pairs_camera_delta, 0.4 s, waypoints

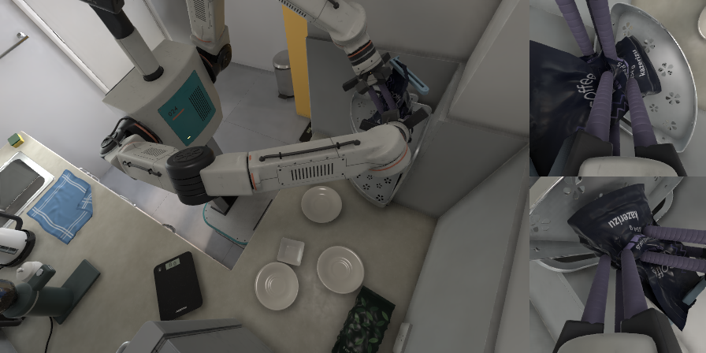R 369 -144 673, 56 -38 73, -82 -41 41, 21. L 350 -194 701, 60 72 36, -73 31 61, 25. Camera 974, -21 -47 -86

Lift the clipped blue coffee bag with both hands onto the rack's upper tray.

R: position x=+5 y=+12 z=+20 rotation rx=+0.3 ry=+0.0 rz=-0.2 grip=-2 | L: position x=+7 y=+11 z=+20 rotation rx=-0.4 ry=-0.4 rz=-1.0 grip=-8
